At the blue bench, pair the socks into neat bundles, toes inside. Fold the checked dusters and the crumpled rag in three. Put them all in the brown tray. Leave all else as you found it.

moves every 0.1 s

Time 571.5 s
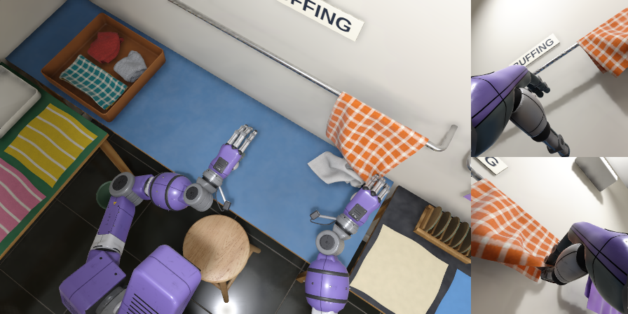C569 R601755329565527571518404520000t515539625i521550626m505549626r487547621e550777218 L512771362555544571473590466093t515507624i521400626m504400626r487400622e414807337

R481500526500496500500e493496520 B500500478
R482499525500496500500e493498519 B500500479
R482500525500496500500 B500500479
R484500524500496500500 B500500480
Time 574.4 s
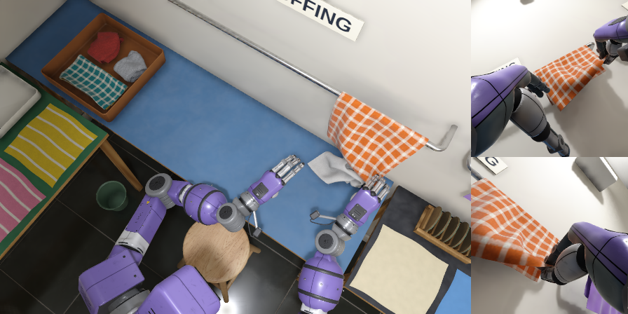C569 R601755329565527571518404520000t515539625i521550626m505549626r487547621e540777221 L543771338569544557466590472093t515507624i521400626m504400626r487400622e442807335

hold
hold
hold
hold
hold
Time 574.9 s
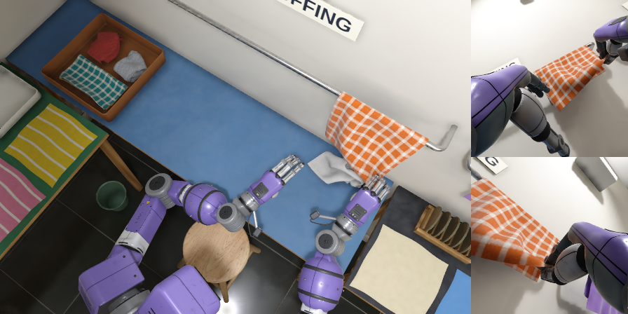C569 R601755329565527571518404520000t515539625i521550626m505549626r487547621e540777221 L543771338569544557466590472093t515507624i521400626m504400626r487400622e442807335

R497500503 B500500498
R493500508500499500500 B501500494
R489500513500497500500 B502500489
R486500518500496500500 B502500485
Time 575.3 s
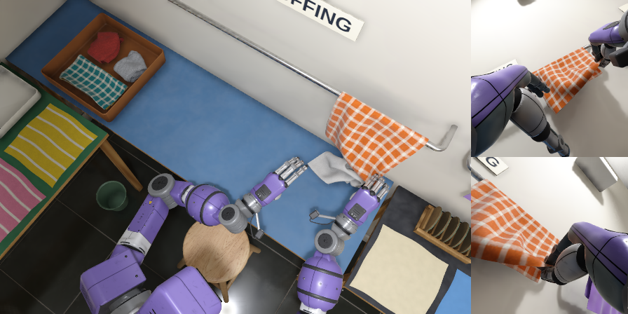C569 R601755330565527571518404520000t515539625i521550626m505549626r487547621e539777221 L547771336571544556466590473093t515507624i521400626m504400626r487400622e444807335

R483500521500496500500 B502500482
R480500523500496500500 B503500480
R480500522500496500500 B503500479
R482500522500496500500e489497515 B503500480
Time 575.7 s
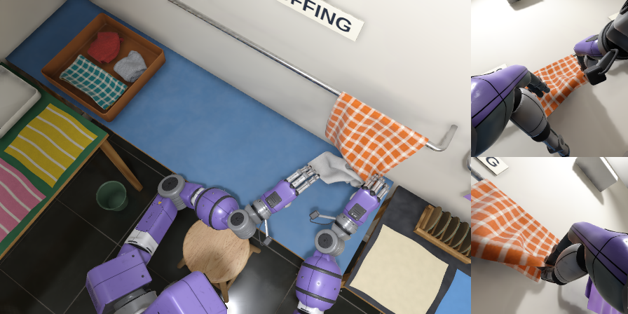C569 R601755330565527571518404520000t515539625i521550626m505549626r487547621e537778222 L555771329574544552464590475093t515507624i521400626m504400626r487400622e452807334

R483499520500497500500 B503500482
R485499517500497500500 B502500485
R489501513 B502500488
R495501507500499500500 B501500493
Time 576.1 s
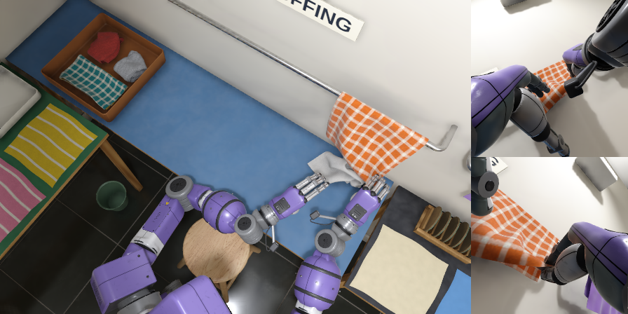C569 R601755329565527571518404520000t515539625i521550626m505549626r487547621e535777223 L560771325576544549463590476093t515507624i521400626m504400626r487400622e459807333

hold
hold
R499499500
hold
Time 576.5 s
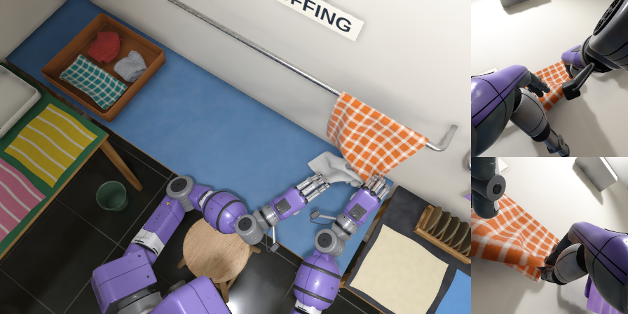C569 R601755329565527571518404520000t515539625i521550626m505549626r487547621e534777224 L560771324576544548463590477093t515507624i521400626m504400626r487400622e459807333

hold
hold
hold
hold
hold
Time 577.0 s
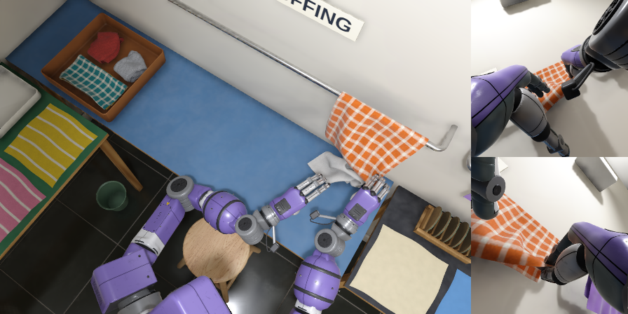C569 R601755329565527571518404520000t515539625i521550626m505549626r487547621e534777224 L560771324576544548463590477093t515507624i521400626m504400626r487400622e459807333

L498500506
L496499512501501499500
L494499520501501498500
L494499524502502497500
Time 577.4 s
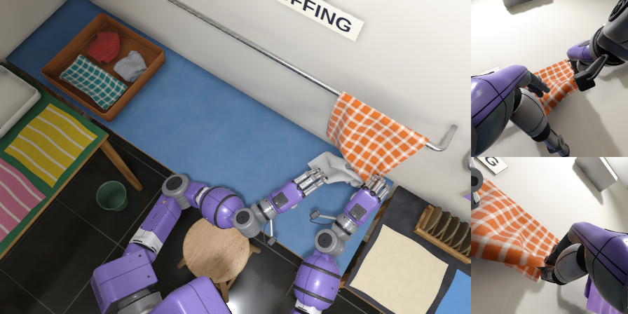C569 R601755329565527571518404520000t515539625i521550626m505549626r487547621e534777224 L559770330577542548465591478093t515507624i521400626m504400626r487400622e455808335

L493500526502502497500
L493499527502502497500e478498508
L492499527501502497500e479498507
L492499527501501497500e480498506
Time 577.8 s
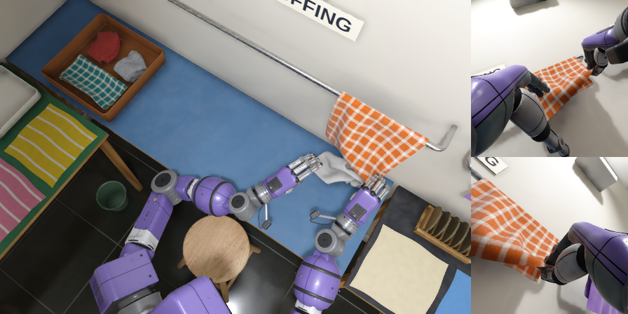C569 R601755329565527571518404520000t515539625i521550626m505549626r487547621e534777224 L556770339580538547467593481093t515507624i521400626m504400626r487400622e446807338

L493500526502501497500e481499505
L493499526502502497500
L493499524502502497500
L494499523501501497500
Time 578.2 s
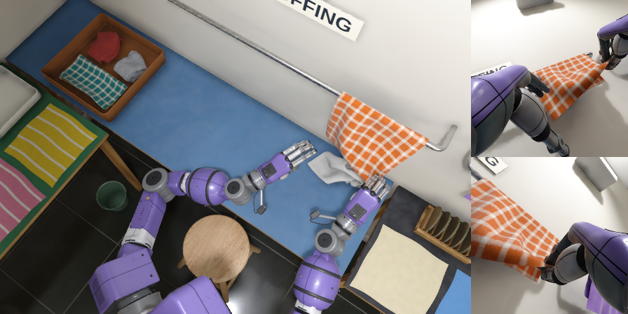C569 R601755329565527571518404520000t515539625i521550626m505549626r487547621e534777224 L553769351583533546471595484093t515507624i521400626m504400626r487400622e439807340

L495499518501501498500
L497500513
L498500507
L499500502500500499500
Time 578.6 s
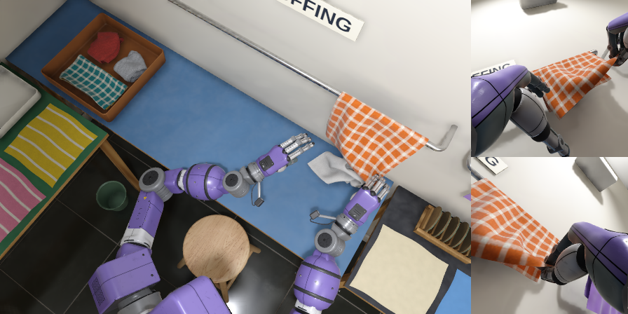C569 R601755329565527571518404520000t515539625i521550626m505549626r487547621e534777224 L552769356583531545472595485093t515507624i521400626m504400626r487400622e436807341

hold
L500500500
hold
L501499500501500498500
L501498500503500496500
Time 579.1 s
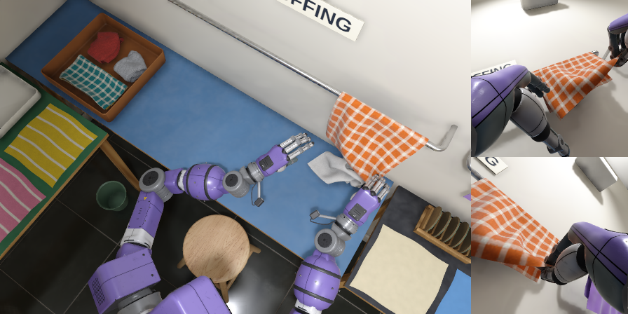C569 R601755329566527571518404520000t515539625i521550626m505549626r487547621e534777224 L552769356584530546474596486093t515507624i521400626m504400626r487400622e437808340

L502498500504500494500
L504497500504499492500
L505496501505499490500e512518491
L506496503506499490500e514519490
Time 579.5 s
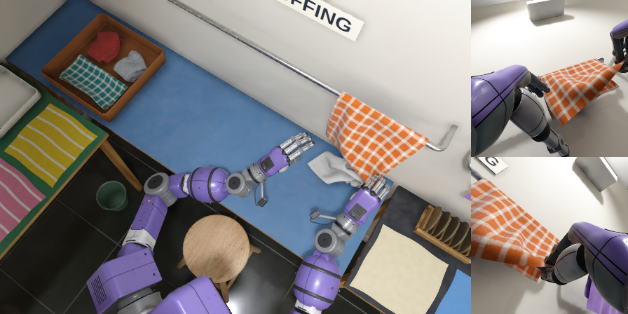C569 R601755329566527571518404520000t515539625i521550626m505549626r487547621e534777224 L553767356586518548484598491093t515507624i521400626m504400626r487400622e440814338

L507496503506500490500
L509497504505500491500
L509496504505500490500
L509496504505499490500
